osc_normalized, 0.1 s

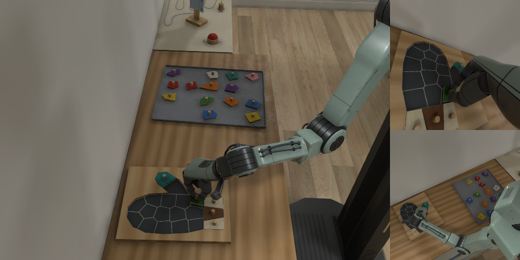R 608 240 50, 2 -1 -100, 83 -56 2, 1, tips 19 41 149, 21 69 151, 8 53 87, -13 49 77. Base. Camera 586 976 1046, 3 -72 -70, -100 -5 1

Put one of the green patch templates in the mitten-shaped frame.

[0.000, 0.001, -0.014, -0.001, 0.014, 0.028, 1.00, 0.000, 0.000, 0.000, 0.000, 0.000, 0.000, 0.000, 0.000, 0.000, 0.000, 0.000, 0.000, 0.000, 0.000, 0.000]
